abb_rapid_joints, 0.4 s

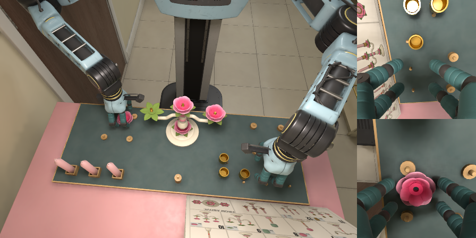R joints 75 60 -92 112 -103 79 -130, 426 -239 41, -1 0 -100, 100 6 -1, 54, tips 19 -35 131, 19 35 131, -19 35 131, -19 -35 131. L joints 85 29 -86 61 85 -89 27, 598 209 122, 0 0 -100, -100 9 0, 32, tips 19 24 131, 19 -25 131, -19 -25 131, -19 25 131. Torso joints 684. Base. Camera 783 -6 696, -48 -5 -87, -9 100 -1
T_ROB_R: MoveAbsJ [74.9,60.3,-92.5,112.0,-102.8,78.6,-130.5], vmax, fine, tool0;
T_ROB_R: g_MoveTo 53.9;
T_ROB_R: Set_thumb [18.8,-35.3,130.9];
T_ROB_R: Set_index [18.6,34.9,131.3];
T_ROB_R: Set_middle [-18.6,35.1,131.2];
T_ROB_R: Set_ring [-18.6,-35.1,131.2];
T_ROB_L: MoveAbsJ [84.6,29.1,-85.7,61.1,84.9,-89.2,26.9], vmax, fine, tool0;
T_ROB_L: g_MoveTo 32.3;
T_ROB_L: Set_thumb [18.6,23.8,130.9];
T_ROB_L: Set_index [18.6,-24.8,131.1];
T_ROB_L: Set_middle [-18.6,-24.9,131.0];
T_ROB_L: Set_ring [-18.6,25.0,131.3];
Set_torso [684.5];
Set_base [0.0,0.0,0.0];

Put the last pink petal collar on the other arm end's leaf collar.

T_ROB_R: MoveAbsJ [73.2,59.5,-93.5,110.9,-104.5,76.6,-130.8], vmax, fine, tool0;
T_ROB_R: g_MoveTo 45.5;
T_ROB_R: Set_thumb [18.8,-30.5,130.9];
T_ROB_R: Set_index [18.6,27.3,130.3];
T_ROB_R: Set_middle [-18.6,27.6,130.2];
T_ROB_R: Set_ring [-18.6,-27.5,130.2];
T_ROB_L: MoveAbsJ [81.8,17.0,-88.2,54.4,83.8,-84.9,32.6], vmax, fine, tool0;
T_ROB_L: g_MoveTo 22.1;
T_ROB_L: Set_thumb [18.6,18.5,130.2];
T_ROB_L: Set_index [18.6,-16.6,129.4];
T_ROB_L: Set_middle [-18.6,-16.8,129.3];
T_ROB_L: Set_ring [-18.6,16.3,129.6];
Set_torso [686.1];
Set_base [-0.1,0.0,0.0];
